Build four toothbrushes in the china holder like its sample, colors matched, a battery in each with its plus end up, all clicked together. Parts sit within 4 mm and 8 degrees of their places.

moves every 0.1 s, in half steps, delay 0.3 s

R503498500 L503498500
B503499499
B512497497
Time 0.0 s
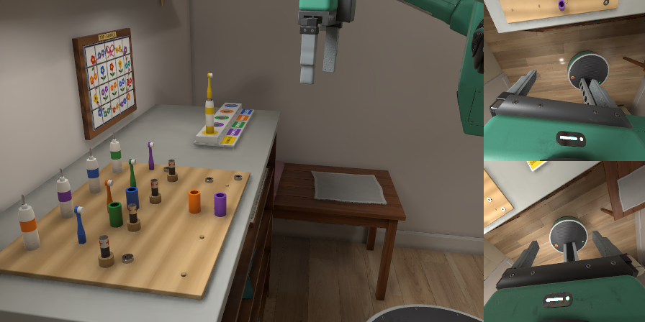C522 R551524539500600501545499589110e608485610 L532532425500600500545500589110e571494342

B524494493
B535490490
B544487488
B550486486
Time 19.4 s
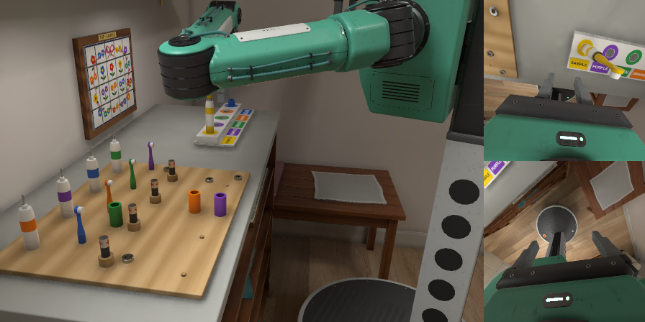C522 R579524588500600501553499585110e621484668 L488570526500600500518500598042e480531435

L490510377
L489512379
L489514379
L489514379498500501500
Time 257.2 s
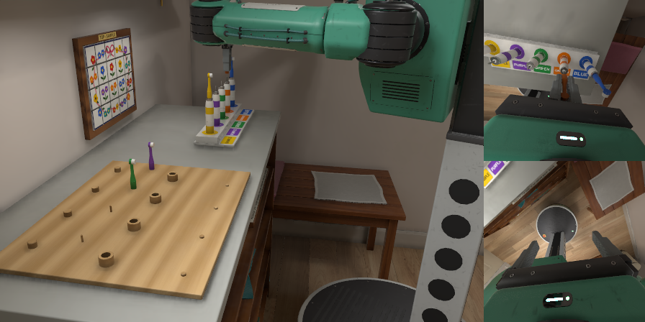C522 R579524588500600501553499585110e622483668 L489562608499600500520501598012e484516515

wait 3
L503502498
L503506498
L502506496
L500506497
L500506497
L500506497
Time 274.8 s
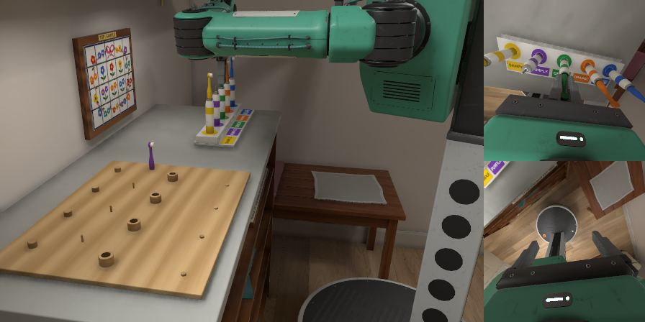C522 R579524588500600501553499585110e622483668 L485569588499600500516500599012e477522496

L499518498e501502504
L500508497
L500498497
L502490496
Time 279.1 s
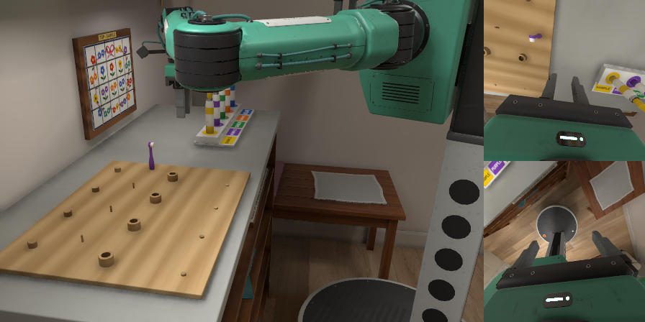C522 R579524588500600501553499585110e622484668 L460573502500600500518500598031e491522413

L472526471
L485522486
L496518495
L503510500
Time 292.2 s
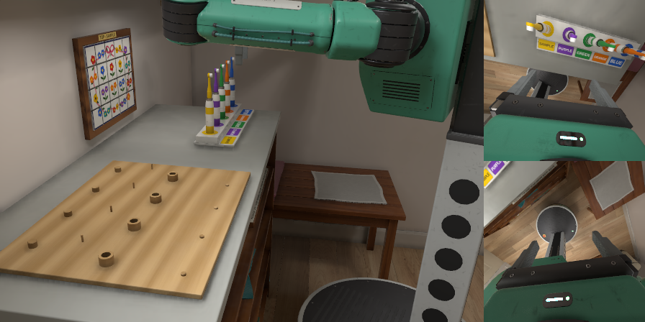C522 R579524588500600501553499585110e621483668 L502548565499600500513500599110e474511479

hold
hold
hold
hold
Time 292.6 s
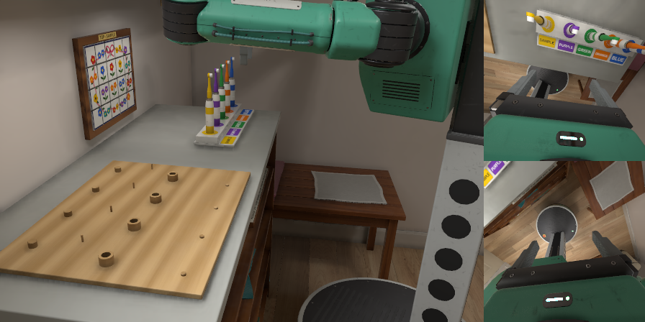C522 R579524588500600501553499585110e621483668 L504548565500600500513500599110e474511479

hold
hold
hold
hold
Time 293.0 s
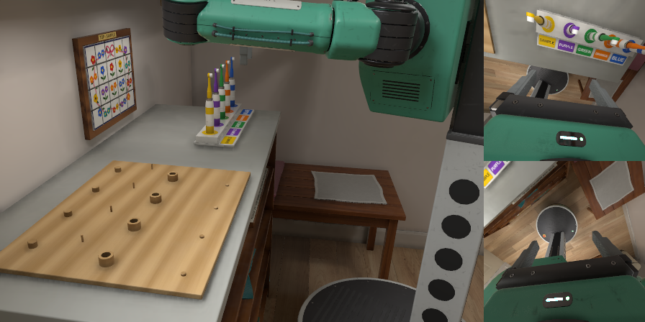C522 R579524588500600501553499585110e621483668 L504548565500600500513500599110e474511479

hold
hold
hold
hold
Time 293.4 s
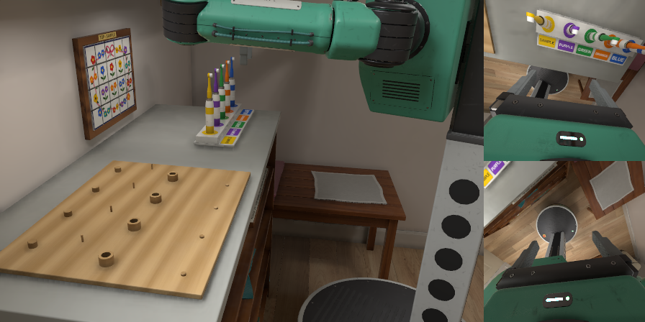C522 R579524588500600501553499585110e621483668 L504548565500600500513500599110e474511479

done
